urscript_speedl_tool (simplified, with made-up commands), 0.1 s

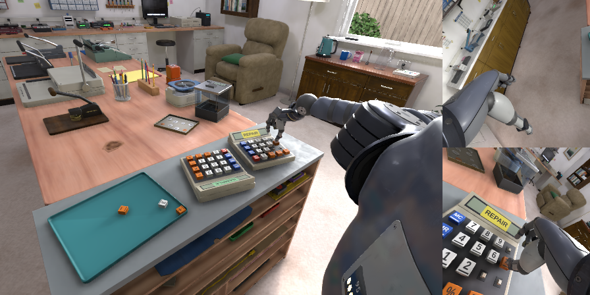R 240 474 845, -5 99 11, -39 -12 91, 30, tips 12 16 123, 15 78 125, 6 44 74, -10 40 66, -21 40 59. L -257 241 -31, 0 100 1, 98 0 -19, 96, tips 15 12 123, 21 -106 124, 4 -106 125, -13 -107 122, -28 -104 102. Base. Camera 534, 3 55 84, 100 -6 0

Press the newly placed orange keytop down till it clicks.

right: speedl(in_tool([-0.001, 0.013, -0.069, 0.07, 0.02, 0.01]), a=5)
right: rq_move(176)
right: set_thumb([0.000, 0.019, -0.002])
right: set_index([0.000, -0.020, 0.000])
right: set_middle([0.000, 0.000, 0.000])
right: set_ring([0.000, 0.000, 0.000])
right: set_little([0.000, 0.000, 0.000])
left: speedl(in_tool([0.000, 0.000, 0.000, 0.00, 0.00, 0.00]), a=5)
left: rq_move(0)
left: set_thumb([0.000, 0.000, 0.000])
left: set_index([0.000, 0.000, 0.000])
left: set_middle([0.000, 0.000, 0.000])
left: set_ring([0.000, 0.000, 0.000])
left: set_little([0.000, 0.000, 0.000])
set_base([0.000, 0.000, 0.00])
